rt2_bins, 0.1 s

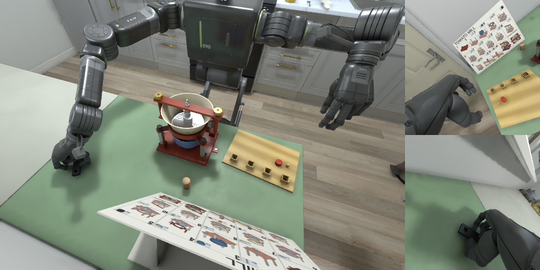R 698 -305 0, 0 -1 -100, 59 -81 1, 8, tips 18 30 107, 19 62 109, 6 43 65, -10 41 57, -22 41 53. L 419 402 231, 0 0 -100, -100 1 0, 45, tips 15 -17 125, 24 -77 126, 6 -77 125, -10 -40 66, -21 -39 60. Base. Camera 866 191 562, -62 -19 -76, -32 95 3

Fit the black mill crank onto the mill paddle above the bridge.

0 128 128 133 128 128 128 255 128 128 128 128 128 128 128 128 127 128 129 127 128 128 128 128 128 128 128 128 128 135 128 128 128 128 128 128 128 128 128 128 128 128 128 128 128 128 128 128
